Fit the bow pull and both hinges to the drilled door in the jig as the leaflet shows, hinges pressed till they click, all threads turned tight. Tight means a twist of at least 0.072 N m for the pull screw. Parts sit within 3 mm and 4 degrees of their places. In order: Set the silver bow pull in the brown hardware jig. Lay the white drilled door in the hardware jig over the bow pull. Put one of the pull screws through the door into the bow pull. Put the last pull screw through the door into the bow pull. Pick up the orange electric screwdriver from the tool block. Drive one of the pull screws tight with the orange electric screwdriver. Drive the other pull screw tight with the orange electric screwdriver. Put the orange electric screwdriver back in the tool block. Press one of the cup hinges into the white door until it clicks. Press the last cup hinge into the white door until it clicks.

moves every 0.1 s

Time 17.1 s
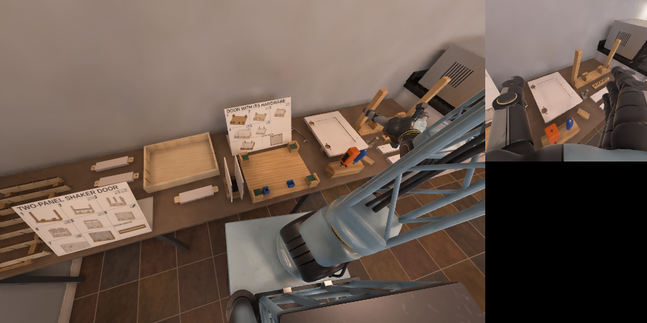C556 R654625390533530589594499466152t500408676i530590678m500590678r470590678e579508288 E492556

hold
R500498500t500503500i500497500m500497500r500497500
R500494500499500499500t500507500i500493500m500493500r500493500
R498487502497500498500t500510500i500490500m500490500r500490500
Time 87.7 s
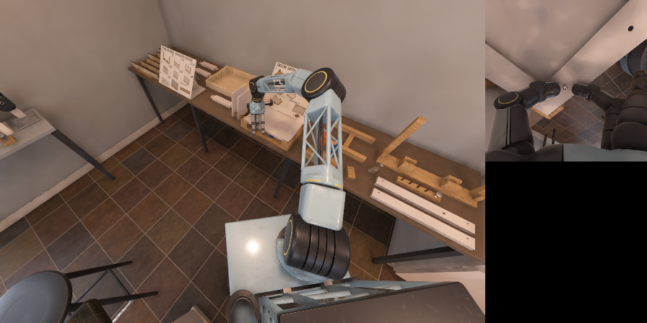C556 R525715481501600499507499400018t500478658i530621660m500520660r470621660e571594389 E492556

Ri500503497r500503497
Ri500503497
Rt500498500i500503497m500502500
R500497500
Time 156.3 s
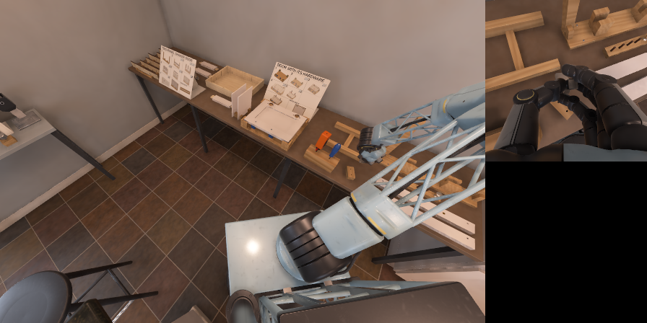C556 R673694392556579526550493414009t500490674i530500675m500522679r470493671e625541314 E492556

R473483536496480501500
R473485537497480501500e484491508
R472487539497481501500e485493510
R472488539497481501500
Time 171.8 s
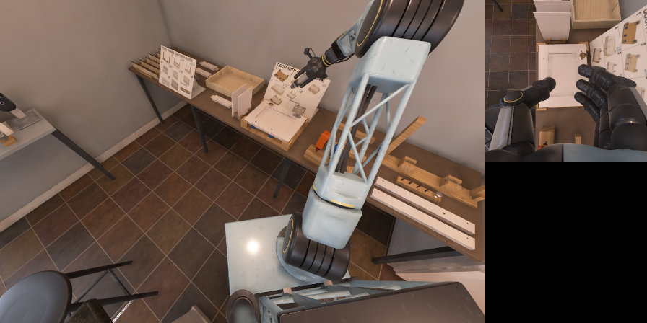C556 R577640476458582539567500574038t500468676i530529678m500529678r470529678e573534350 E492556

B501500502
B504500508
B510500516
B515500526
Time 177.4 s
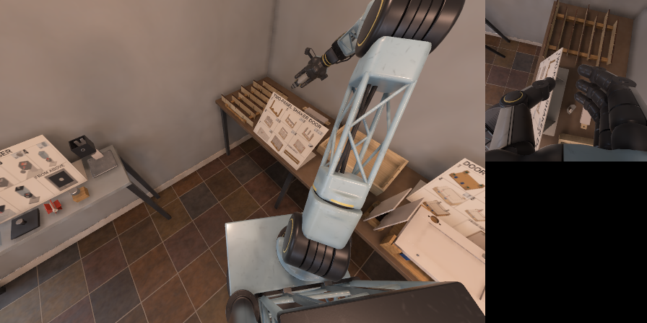C556 R577640476458582539568500573038t500468676i530529678m500529678r470529678e572534348 E492556

B534498476
B527499481
R499499499 B520499488
R497499500500499500500 B513499492
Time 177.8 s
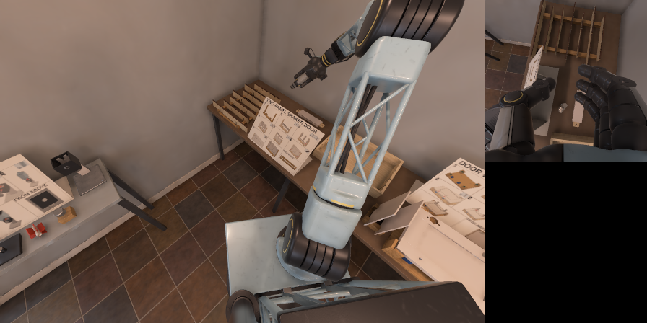C556 R577640476458582539568500573038t500468676i530529678m500529678r470529678e573534349 E492556

B507499495
hold
hold
hold
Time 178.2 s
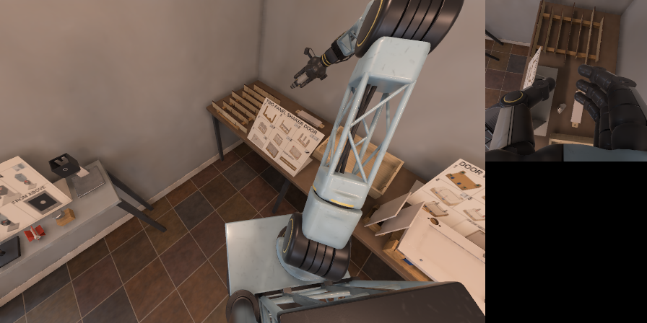C556 R577640477458582539567500574038t500468676i530529678m500529678r470529678e573534350 E492556

hold
hold
hold
hold
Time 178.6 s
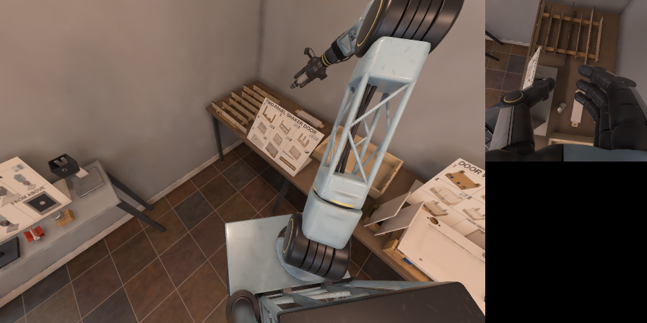C556 R577640476458582539567500574038t500468676i530529678m500529678r470529678e573534350 E492556

hold
hold
B500500500
E487498
E460493
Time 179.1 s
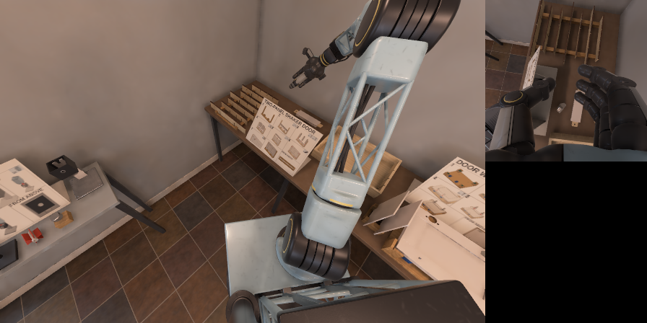C556 R572640478457582538566500575038t500468676i530529678m500529678r470529678e571534352 E491556

E425486
E393480
E372476
E368475
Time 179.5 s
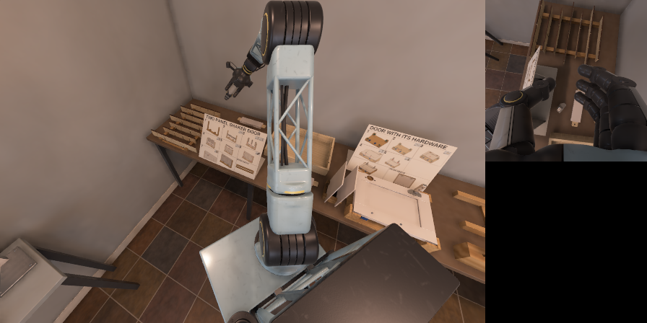C551 R464641486445582516529500596038t500468676i530529678m500529678r470529678e516535370 E467551

E381478
E410483
E446490
hold
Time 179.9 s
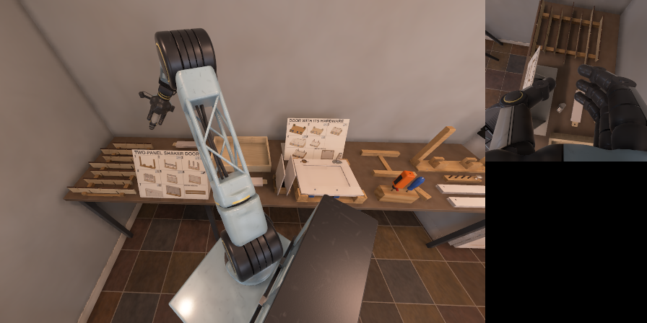C547 R375642456443582495492500600038t500468676i530529678m500529678r470529678e465536367 E445547

hold
hold
hold
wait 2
R502500500500498500500
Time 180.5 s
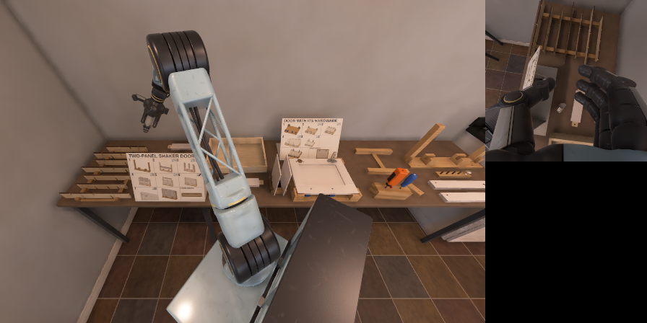C547 R371642453443582494490500599038t500468676i530529678m500529678r470529678e463537366 E444547

R504502501500495499500
R509509504500491499500
R513517505500487499500
R520527507500484499500
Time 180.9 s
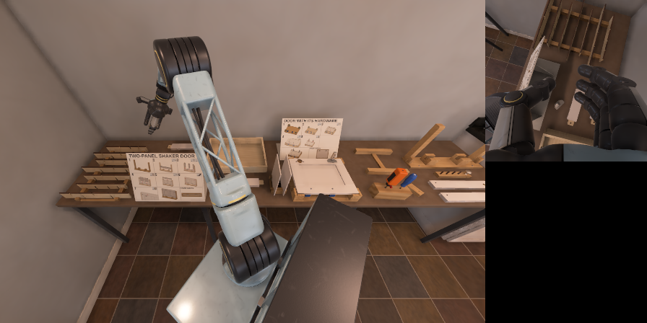C547 R376647454446583486475500597038t500468676i530529678m500529678r470529678e463540371 E444547

R524536508499482499500
R526544509499481499500
R527548509499481500500
R527549508499482500500
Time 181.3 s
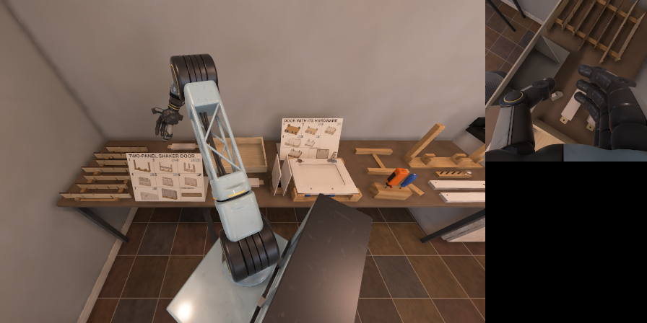C547 R387665457452583471450501587038t500468676i530529678m500529678r470529678e465552384 E444547

R527549507498483501500
R526551507498483501500
R525552507498483502500
R522551505498483503500
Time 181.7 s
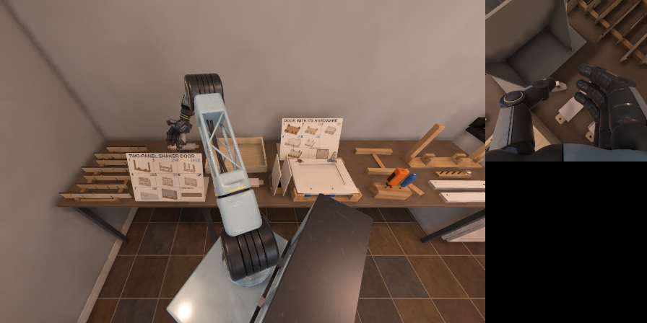C547 R397686460459581458430501572038t500468676i530529678m500529678r470529678e467569397 E444547

R521550504497484503500
R517544502497485503500
R512536501498487503500
R506523499499491502500
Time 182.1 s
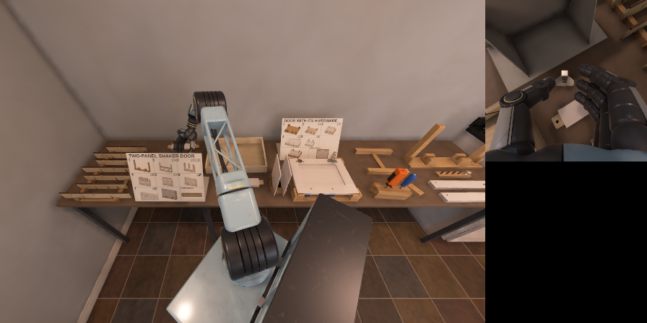C547 R404703460465577447417500556038t500468676i530529678m500529678r470529678e469588406 E444547

R503513499499495501500
R501505499
hold
hold
hold
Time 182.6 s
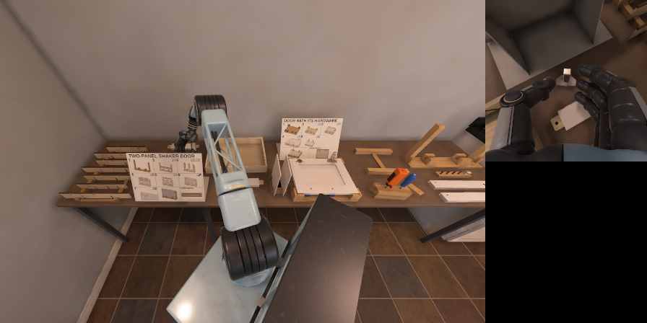C547 R405705460466576446415500553038t500468676i530529678m500529678r470529678e468592407 E444547

hold
R499503499
R497506497
R495512493
R493517491t500501500i500499500m500498500r500498500
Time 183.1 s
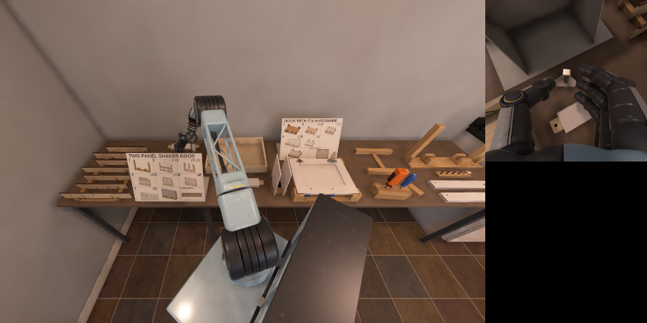C547 R403708459466577446416500553038t500468676i530529678m500529678r470529678e468593407 E444547

R492521489t500505500i500496500m500496500r500496500
R492521489t500508498i500497499m500496499r500496499
R493518490t500501500i500500501m500499500r500499500
R495515492t500501500i500501500m500499500r500499500
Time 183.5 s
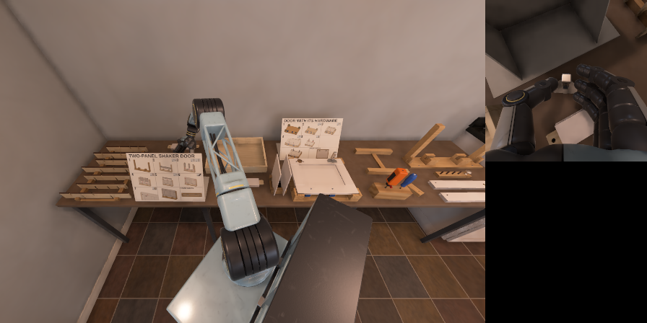C547 R400716454466576445415500553029t500473675i530526677m500526678r470526678e466596408 E444547

R497510494t500509497i500495499m500494498r500494498
R498506497t500500501i500499500m500499500r500499500
R499502499501501500500t500503500i500498500m500498500r500498500
Rt500496502i500501501m500502501r500503501
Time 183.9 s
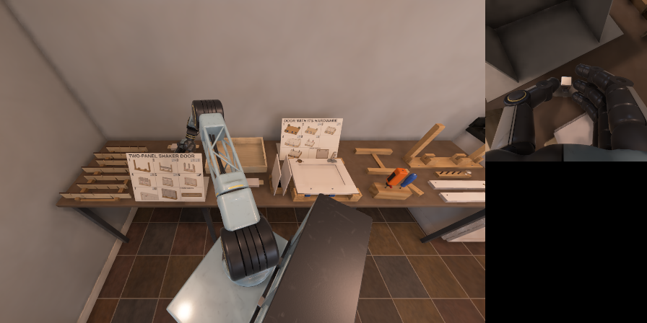C547 R399720453465577446416500554025t500475675i530525678m500524677r470523678e465597408 E444547

hold
Rt500500501i500499500m500499500r500499500
Rt500504500i500495500m500496500r500496500
Rt500505500
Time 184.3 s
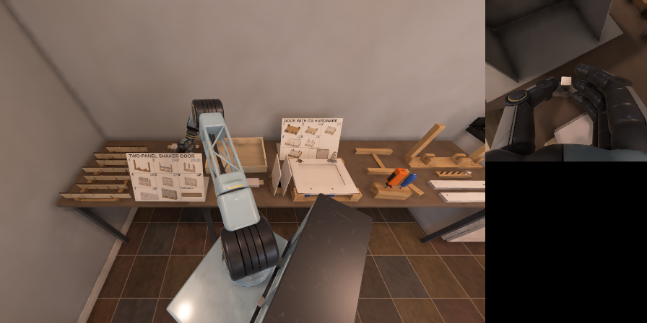C547 R399720453465577446416500554023t500476676i530523678m500522678r470522678e465597408 E444547

Rt500505500i500495500m500496500r500496500
Rt500505500i500495500m500496500r500496500
Rt500505500i500495500m500496500r500496500
Rt500501500i500495500m500496500r500496500
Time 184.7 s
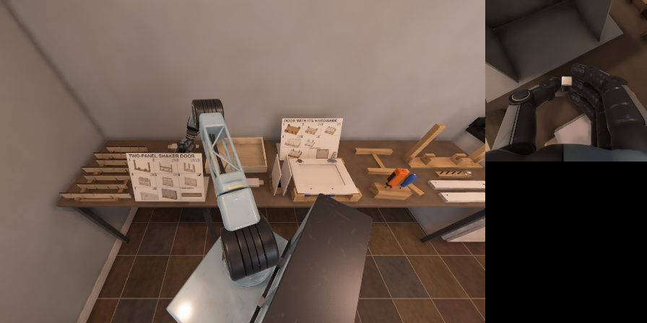C547 R399720453465577446416500554015t500480676i530517678m500519678r470518678e465597408 E444547

Rt500499500i500495500m500501500r500496500
Ri500495500r500496500
Ri500495500m500501500r500496500
Ri500495500r500496500
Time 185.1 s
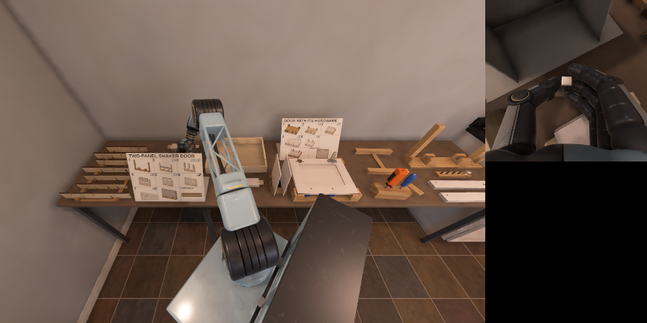C547 R399720453465577446416500554017t500479676i530511678m500520678r470513678e465597408 E444547

Ri500495500r500496500
Ri500496500r500495500
Rr500495500
Rt500507498i500497499m500496499r500498499
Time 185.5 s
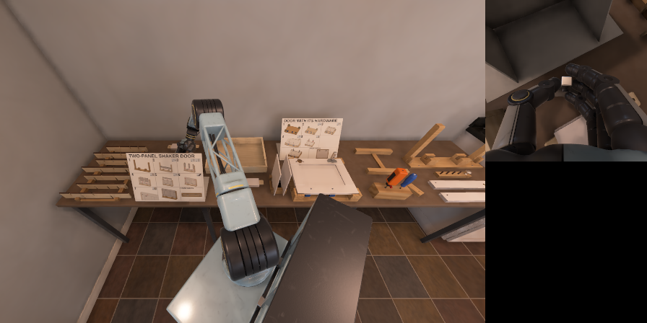C547 R399720453465577446416500554017t500479676i530507678m500520678r470508678e465597408 E444547

Rt500520492i500491496m500489496r500493496
Rt500530485i500486493m500483494r500488493
Rt500530484i500486493m500480492r500487494
Rm500477491
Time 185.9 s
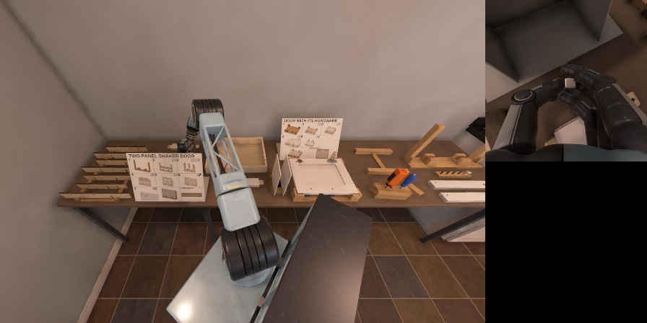C547 R399719453465577446416500554011t500487674i530499674m500522678r470496672e465596408 E444547

R499498499t500525487i500493497m500474490
R499495499t500520490i500496499m500476491r500501501
R500489500t500515492i500499500m500478492r500505502
R500484500t500515493e498489496
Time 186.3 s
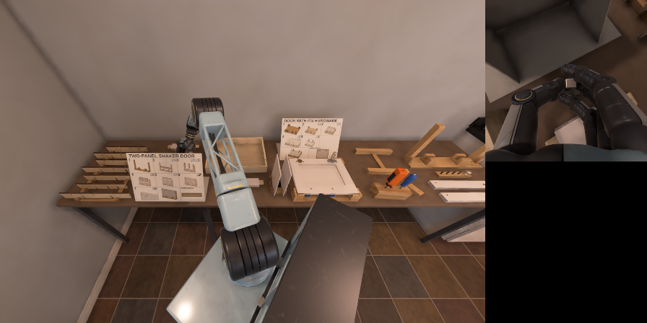C547 R399717453465577446416500554011t500487674i530500675m500522679r470497672e465595407 E444547

R500481500r500503502
R500481500t500517492i500496499m500477492r500500501
R501486501t500521490i500495498m500475491r500497500
R501492501t500523488i500493497m500474490r500496498
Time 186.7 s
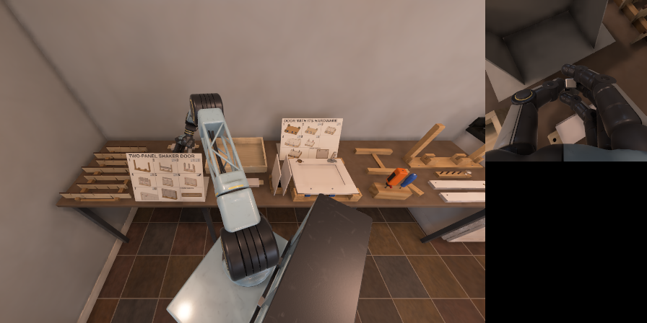C547 R399710453465577446416500554011t500487674i530500675m500522679r470497673e465590405 E444547

R500496500t500525487m500473489r500496498
Rt500525486i500492496m500471488r500496497
Rr500497499
hold
R500499500
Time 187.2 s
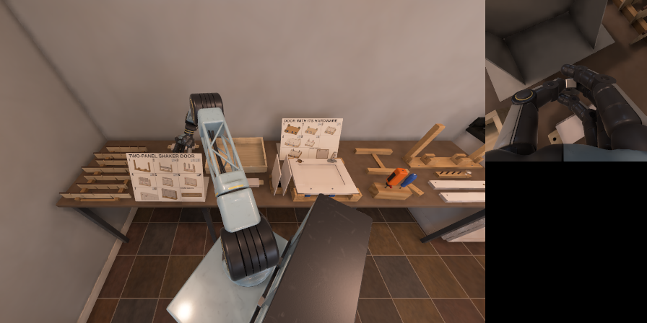C547 R399710453465577446416500554011t500488674i530499675m500522679r470493671e465589405 E444547

R501494500500501499500
R503488500500503497500i500493498m500470488
R509477499501507495500
R515469499502510492500
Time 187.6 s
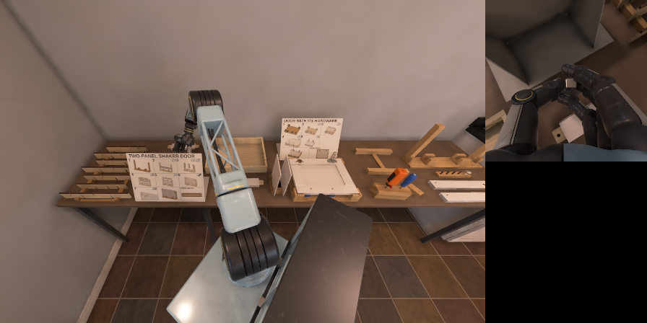C547 R401705452466578448419503558011t500488674i530500676m500522679r470492671e466584403 E444547

R524462500503513490500
R531462500502515489500
R538465501502516489500
R542469501503516489500
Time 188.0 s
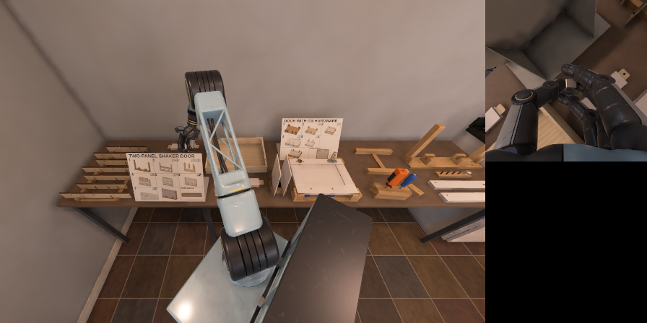C547 R413690453468585458434512574011t500488674i530500676m500522679r470492671e469564394 E444547

R545473500503516489500
R547475500503516490500
R550478501504517490500
R551480501504517491500t500524487m500469487
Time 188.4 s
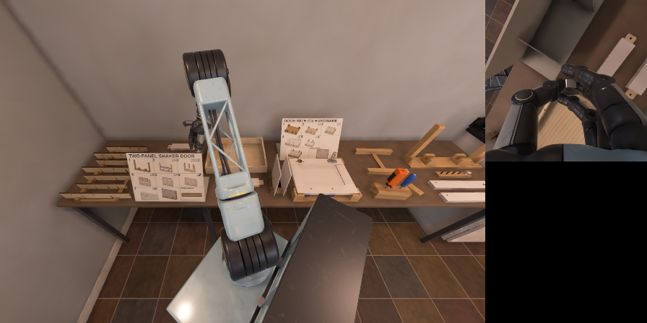C547 R433680453472591470456516588011t500488674i530500676m500522679r470492671e474548384 E444547

R552482500504517491500
R553485501504517492500
R553486501505517492500
R554487501505518493500
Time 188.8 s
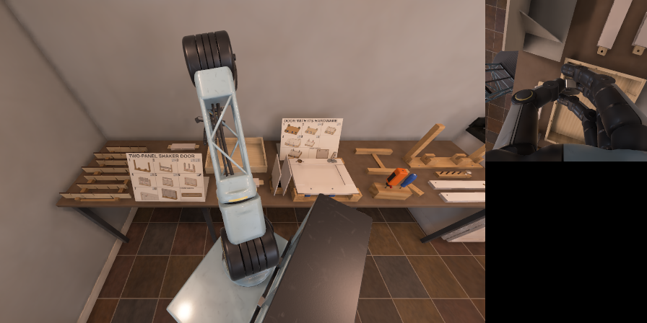C547 R455674453476595482481514597011t500488674i530500676m500522679r470492671e480537374 E444547

R555488501505518493500
R556490501505518494500e508484482
R556492501506518494500
R555492500506518495500
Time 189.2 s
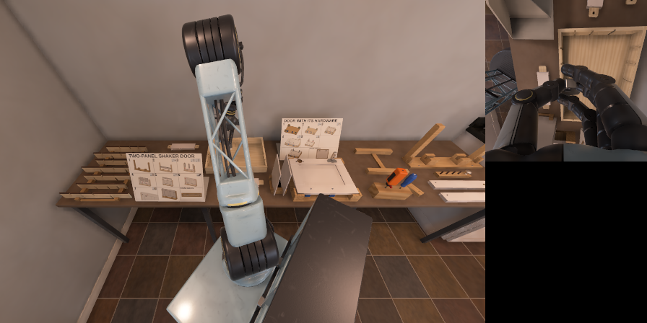C547 R478670454481598495509507599011t500488674i530500676m500522679r470492671e484530366 E444547

R556493500506518496500
R556495501506518496500
R556496501506518497500t500524488i500494497m500469486
R556497501507519497500
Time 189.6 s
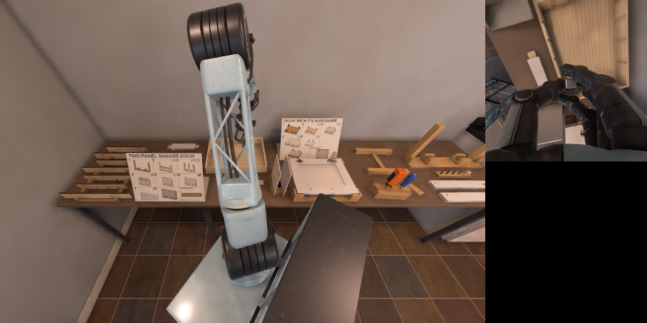C547 R501668454486599508534497594011t500488674i530500676m500522679r470492671e490526362 E444547

R557498501507519498500
R556499500507518498500
R555501501508518499500
R556502500508518500500
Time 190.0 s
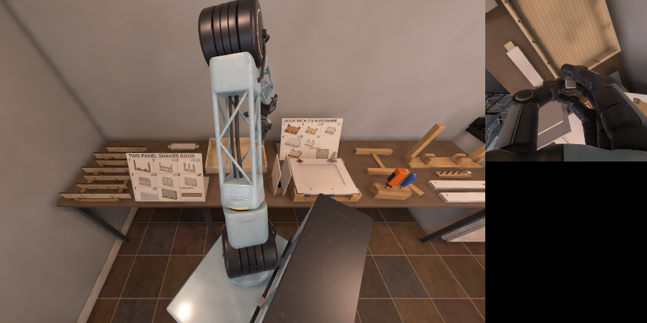C547 R525667455492597521558488581011t500488674i530499676m500522679r470492671e497524359 E444547

R555503501508518501500
R554505500508518501500
R554506500509518501500i500495498m500468485
R554507500509518502500
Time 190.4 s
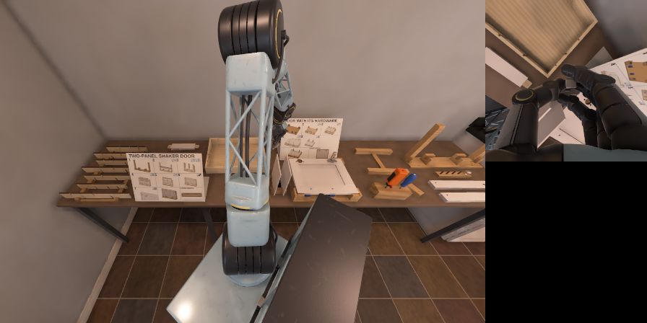C547 R548669455497594533577481561011t500488674i530499676m500522679r470492671e507524360 E444547

R552509500509518503500
R549511501509517503500e530506505
R545512501509516503500e528508506
R542513501509515504500e533508504
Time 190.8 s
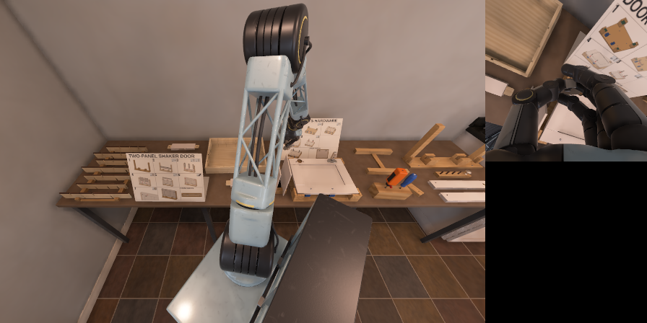C547 R569674455503589545590478537011t500488674i530500676m500522679r470492671e519527362 E444547

R539515500508514504500
R536516501508513504500
R532516501508512504500
R529517501508511504500
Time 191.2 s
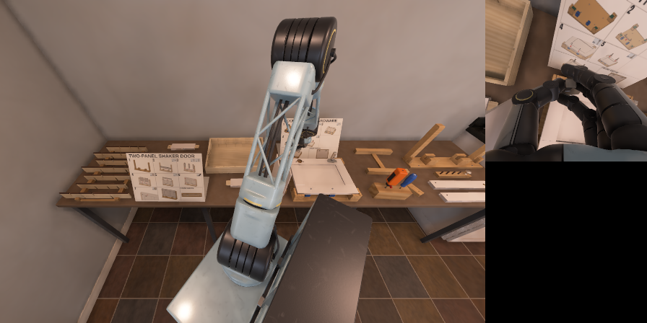C547 R584681455507585553597481517011t500488674i530500676m500522679r470492671e535531362 E444547

R525519501508510504500
R520522501507510505500
R517524501507510505500
R513524501507508504500t500523488i500496499m500467485
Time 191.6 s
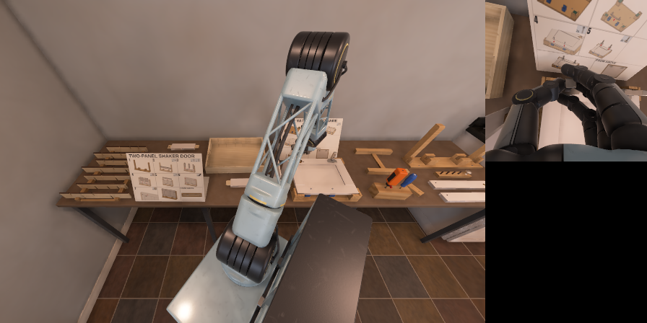C547 R593689455510580559599487500011t500488674i530500676m500522679r470492671e543538367 E444547

R510523501506507503500
R506518501504506502500
R503512500503504501500
hold
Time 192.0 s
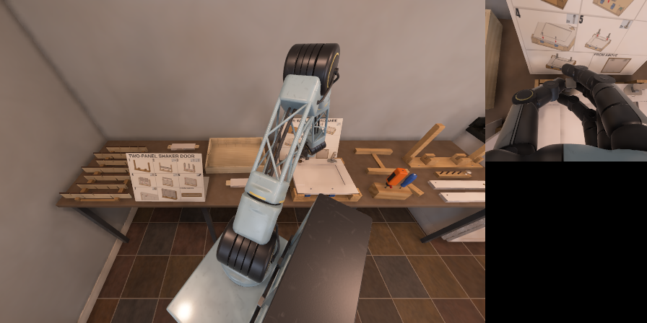C547 R597697455513576563599491491011t500488674i530500677m500522679r470492671e544544374 E444547

hold
hold
R500500500
hold
Ri500495497m500467484
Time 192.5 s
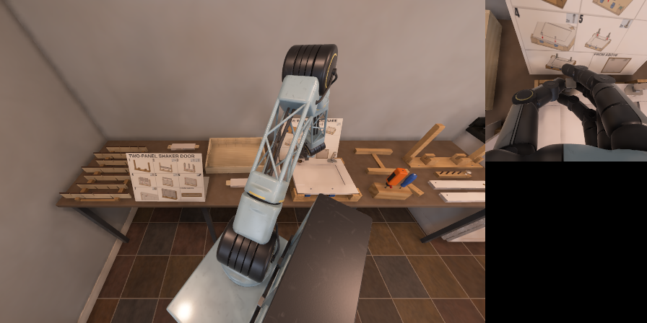C547 R597698456513576564599491491011t500488674i530500677m500522679r470492671e543544375 E444547

hold
hold
R500501499498500500500
R500503499497500500500
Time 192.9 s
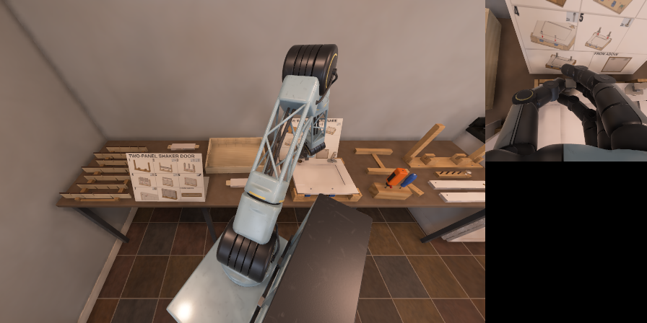C547 R597698455513577562599490491011t500488674i530500676m500522679r470492671e544544374 E444547

R500507499495501501500i500497499m500466483
R499510499493501501500
R500510500494501500500
R500510500496501500500
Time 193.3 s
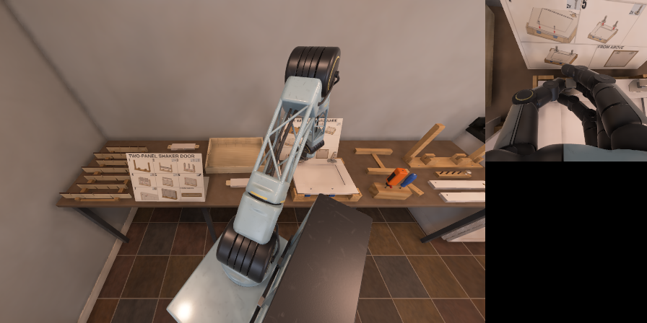C547 R597702455513581557599491491011t500488674i530500676m500522678r470492671e545545375 E444547

R499509500
R500509499499500500500
R500508499
R500508499
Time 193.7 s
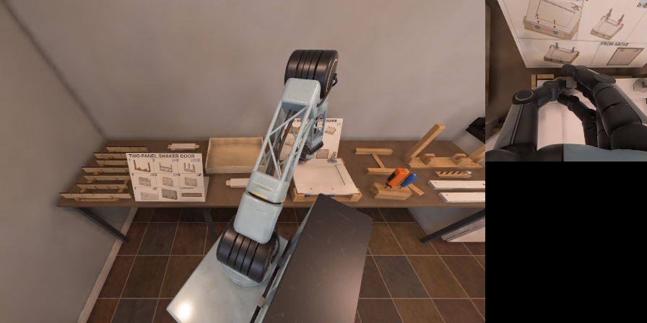C547 R597705455513582555599491490011t500488674i530501676m500522678r470492671e546548377 E444547

R500509499
R500511499
R500512499t500526485i500488493m500477492e503507504
Re503507504
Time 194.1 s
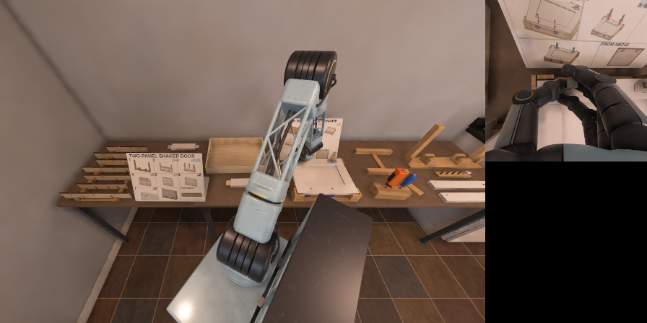C547 R597705456513582556599490491011t500489673i530500676m500523678r470492671e546548378 E444547

hold
R500509498
R501507498
R501504498
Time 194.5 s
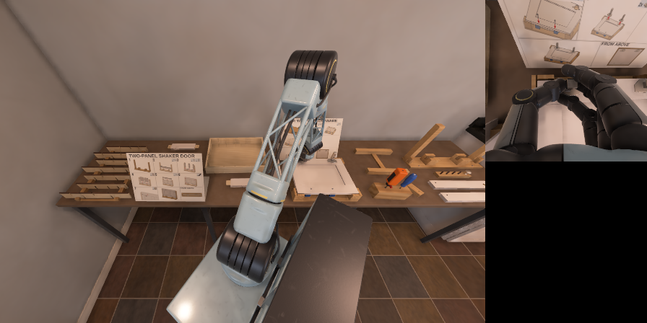C547 R597705456513582556599491490011t500489673i530500675m500523679r470492671e546548377 E444547

R501501498
R501498498
R501495498
R501493498
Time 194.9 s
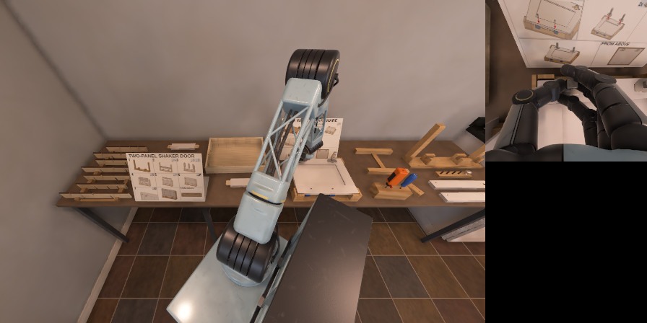C547 R596705455513583555599491490011t500489673i530499674m500523679r470492671e546547376 E444547

R501493498
R501494499i500491497m500475492
R501496499
hold
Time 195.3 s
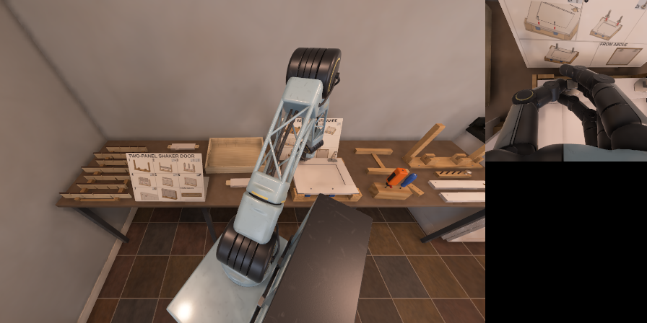C547 R597703455513583555599491490011t500489673i530497675m500523679r470492671e546546375 E444547

Rm500474491
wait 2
R501499499t500526485i500496498m500473490
R501500499
R501501499
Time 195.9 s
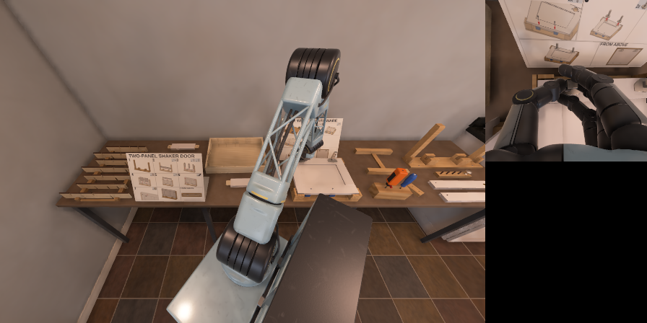C547 R597704455513583555599491490011t500489673i530495674m500523680r470492671e546547375 E444547

R501501499t500520490i500497499m500479493
Rt500507497i500499499m500493498
Rt500499500i500500499m500500501
Ri500501500m500501500r500501500
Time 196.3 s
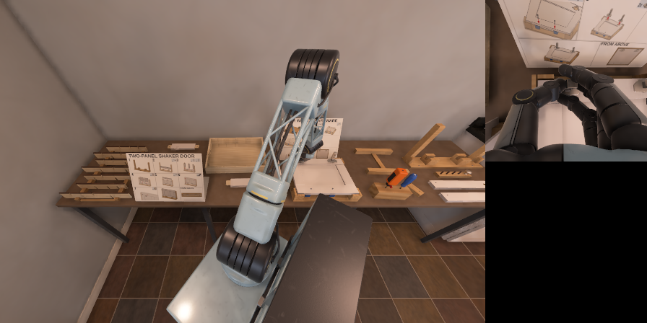C547 R597705455513583555599491491013t500488674i530495674m500525680r470492671e546547376 E444547

Rt500500499r500502500
Rt500500499i500502501m500501499
Rt500498499i500504500m500503499r500504500
Rt500492500i500514502m500505499r500513503
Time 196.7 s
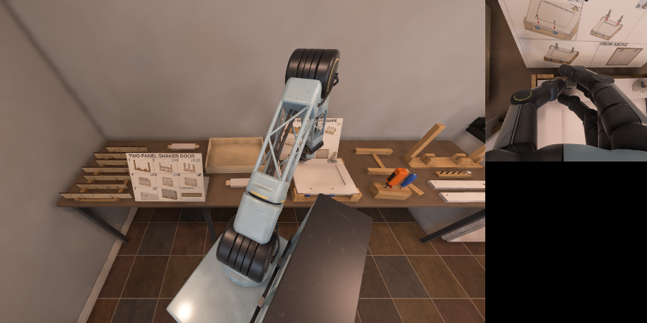C547 R597704455513583555599490491017t500486674i530496674m500526680r470494671e546547376 E444547

Rt500486501i500518502m500505499r500522505
Rt500488502i500527503m500502499r500522506
Rt500494501i500528502m500499499r500516504
R499500500t500499501i500514502m500497499r500509502
